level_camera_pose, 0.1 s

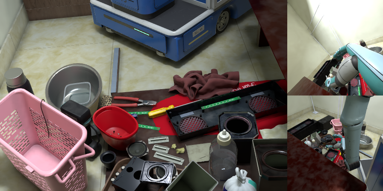R 250 513 1166, 12 27 -95, -97 -16 -17, 87, tips 18 2 148, 28 106 149, 7 109 149, -12 48 79, -25 47 71. Camera 1002, -6 65 76, 100 10 0
R563628541512527405403484483087t500500500i500500500m500500500r500500500l500500500

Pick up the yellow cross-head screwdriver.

R558633529518542411407476471068t500511500i500489500m500489500r500500501
